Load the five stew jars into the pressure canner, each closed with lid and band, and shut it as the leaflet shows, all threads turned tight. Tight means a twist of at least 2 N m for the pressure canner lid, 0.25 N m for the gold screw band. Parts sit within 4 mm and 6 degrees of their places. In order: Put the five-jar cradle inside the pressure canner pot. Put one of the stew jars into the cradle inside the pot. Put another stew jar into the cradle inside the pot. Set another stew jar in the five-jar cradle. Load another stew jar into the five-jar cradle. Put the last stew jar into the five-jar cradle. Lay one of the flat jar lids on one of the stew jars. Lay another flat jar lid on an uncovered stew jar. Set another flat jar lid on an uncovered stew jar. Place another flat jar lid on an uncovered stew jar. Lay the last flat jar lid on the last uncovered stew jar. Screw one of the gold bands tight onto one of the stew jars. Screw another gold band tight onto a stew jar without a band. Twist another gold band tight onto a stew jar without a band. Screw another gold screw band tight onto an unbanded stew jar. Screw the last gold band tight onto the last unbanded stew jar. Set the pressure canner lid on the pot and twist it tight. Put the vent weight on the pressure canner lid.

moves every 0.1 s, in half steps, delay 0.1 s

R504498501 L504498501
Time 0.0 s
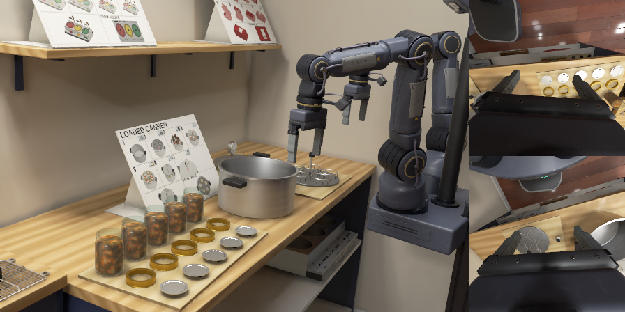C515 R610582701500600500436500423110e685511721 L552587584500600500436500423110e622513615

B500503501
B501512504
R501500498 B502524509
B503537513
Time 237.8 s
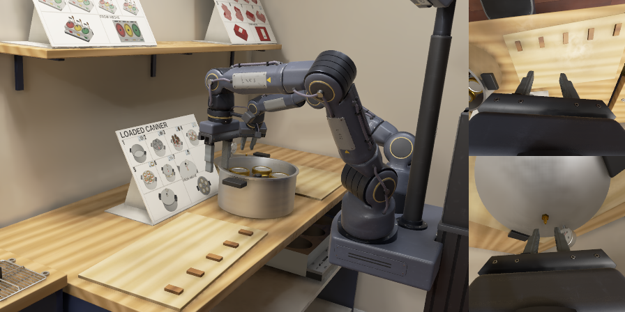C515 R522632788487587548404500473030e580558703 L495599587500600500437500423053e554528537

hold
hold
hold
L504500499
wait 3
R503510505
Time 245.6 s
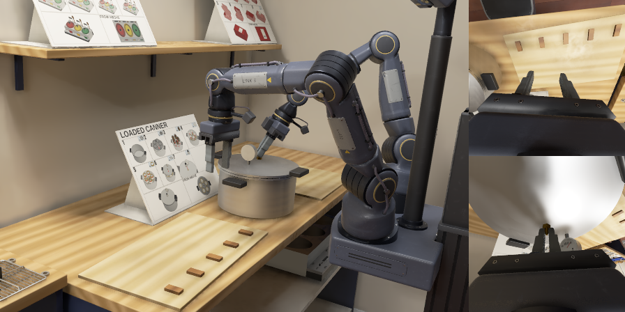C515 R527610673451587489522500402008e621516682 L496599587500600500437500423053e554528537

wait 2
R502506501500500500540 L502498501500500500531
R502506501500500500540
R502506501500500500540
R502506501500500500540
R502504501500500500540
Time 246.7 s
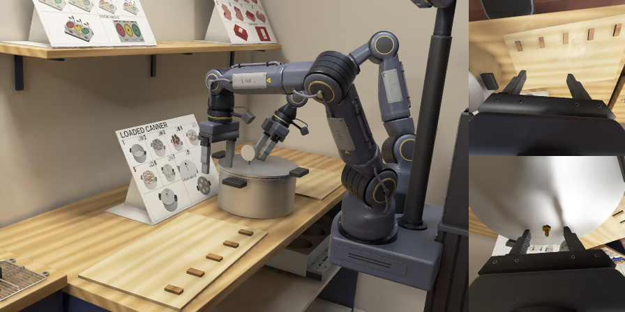C515 R527611673451587489522500402084e621516682 L496599587500600500437500423084e554528537

R502498501
R502490501 L509498505
R502474501 L520500517500498500500
R503454505501506498500 L539500536
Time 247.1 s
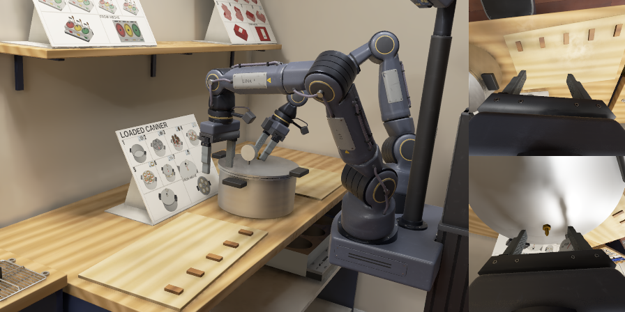C515 R527608673451587489522500402084e622515682 L497599589500600500437500422084e555528537

R502440513502516494500 L558500555499496502500
R502446526501530492500 L572502570
R501474536499540489500 L576502575500496500500e496494518
R502496540500546487500 L576504577501496498500e488500517
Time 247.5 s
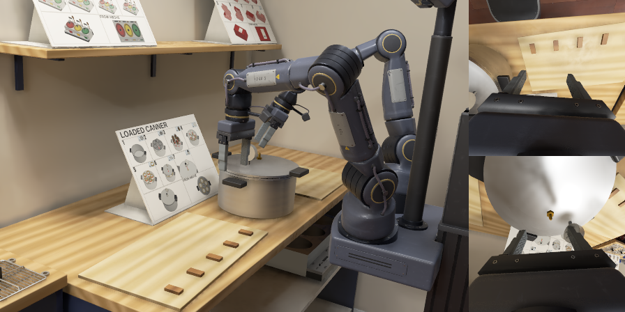C515 R527599679456590500498499400084e625514679 L512600604500600499439499420084e556525541

R501504542501550485500 L579504580501496498500e482500524
R502504540499548485500 L578504578502496501500e477502526
R504504539496548486500 L580502578502494501500
R504506539494548485500 L578504576
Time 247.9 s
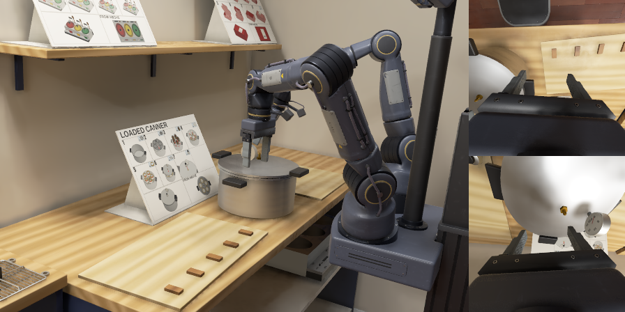C515 R527600687468594512464500407084e619514673 L528601620500600500442499418084e552525546

R504504539494550485500 L580504578501496498500
R502504539494550487500 L580504578501496498500
R503504535493548489500 L578504578500496500500e460512565
R503504535491548489500 L580504577502496501500e463514574
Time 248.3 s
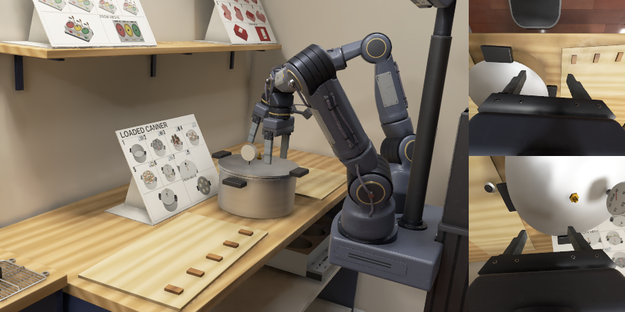C515 R527601695483597516433500426084e611517671 L544602637500600499445499417084e544527559

R503504535489548490500 L578504576502494501500e472512579
R503504535488548492500 L573508572
R503504535488548492500 L567518566501496498500
R502504534488548492500 L550532548
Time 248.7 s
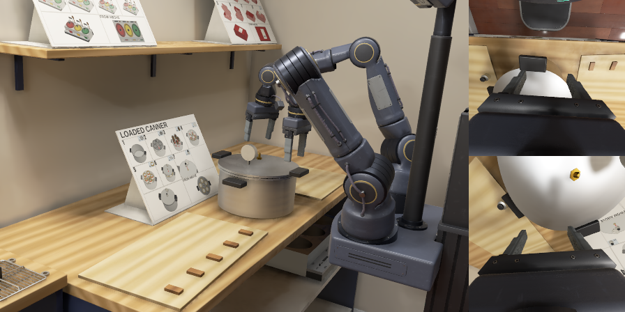C515 R527602702493599512414500450084e603521671 L557605650500600499447499415084e540529576

R500504534487548494500 L529548526
R499502529489546496500 L512552508
R501502523490538499500 L504542501e484516516
R500500519492530499500 L503530499e486514510
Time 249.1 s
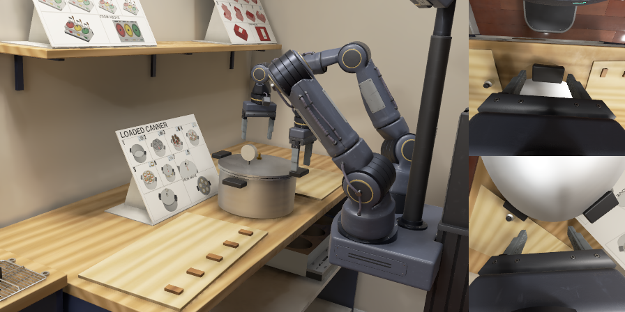C515 R527603708499600504402500481084e597525674 L561615653500600499448499415084e537532583

R501500515492522499500 L502520501
R501500509496516499500 L501512498
R501500504498510499500
hold
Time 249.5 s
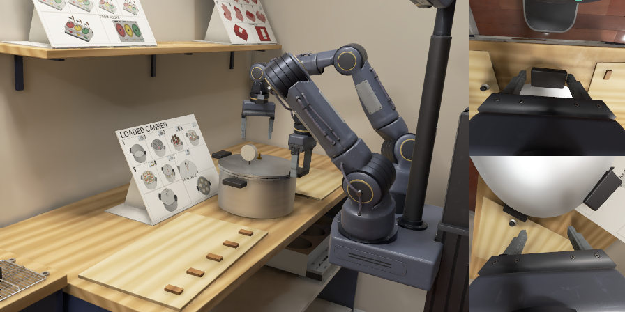C515 R527603710500600501400500493084e595526676 L561618654500600500448500415084e536533584

hold
R503500499500500500500
hold
R502498501
hold
R503498499
L503500499500500500472
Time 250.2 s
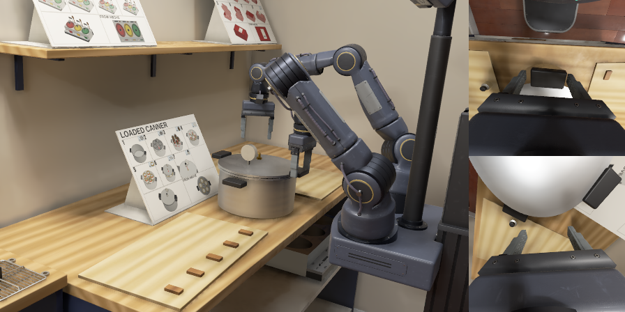C515 R527603711500600500400500494084e595526676 L561618654500600500448500415084e536533584

hold
hold
hold
L502498501
hold
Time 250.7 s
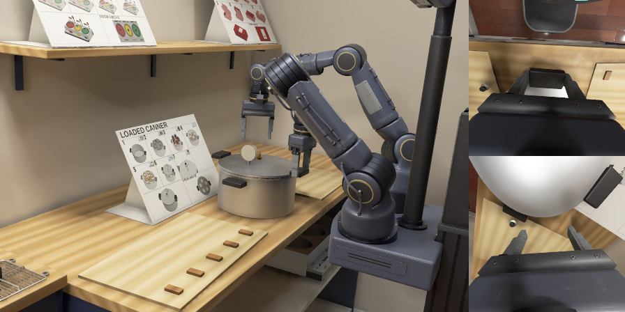C515 R527603711500600500400500494084e595526676 L561618653500600499448500415070e536533584

R503504499 L499498497502504501500
R503514499 L493498489502510501500
R503520499 L484498478502522501500
R500518500 L476498469502530501500
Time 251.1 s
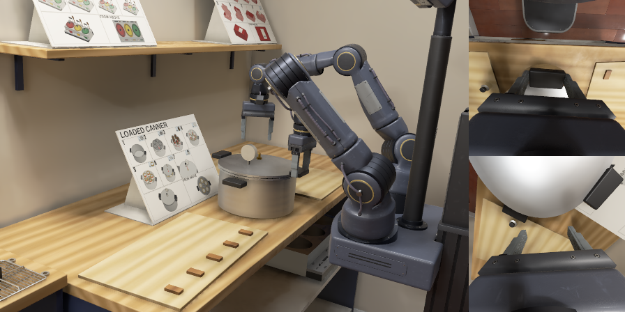C515 R527606711500600500400500494084e594527676 L559618651500600499442500419070e535533581

R501512498 L469498465502536501500
L467498466502538501500e487510456
L464498467502538501500
L463498471502538501500
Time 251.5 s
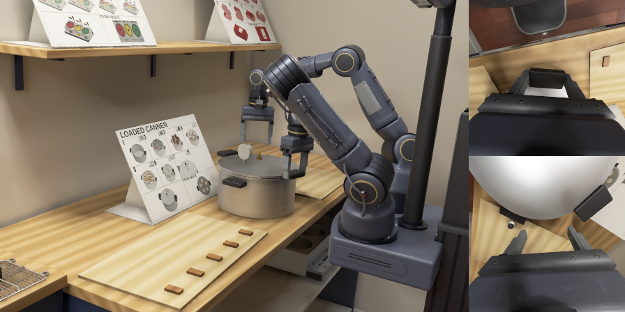C515 R527608711500600500400500494084e594527676 L554618645500600499425500434070e533535572

L460498474502536501500
L461498477502536501500
L456498479502538501500
L456498481502536501500e485520470
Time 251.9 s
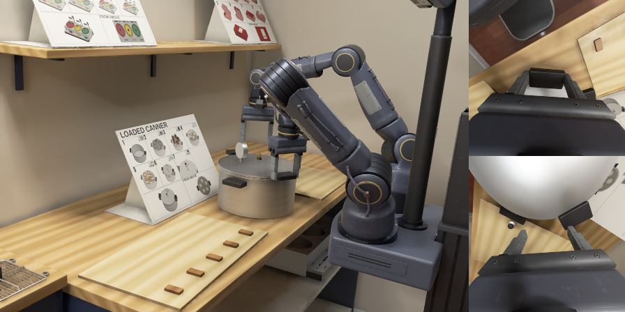C515 R527608711500600500400500494084e594527676 L544618638500600499408500460070e532537565

L456498486502536501500
L455498490502536501500
L458498493502534501500
L466498495502528501500
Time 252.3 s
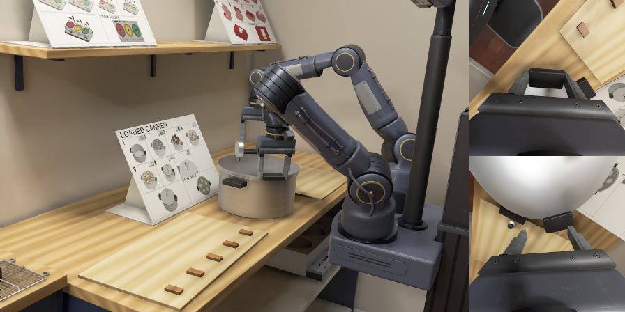C515 R527608710500600500400500494084e594527676 L535618636500600499401500483070e529541560

R502508501 L477498499502518501500
R502524501 L492498499
R502538501e486512498
R502540501e484512497
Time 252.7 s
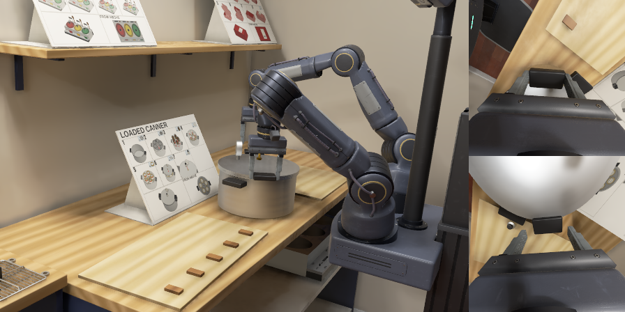C515 R527611711500600500400500494084e593528676 L531618635500600499400500494070e528542559

R503532499e487510500
R504524499e491508501
R503514499
hold
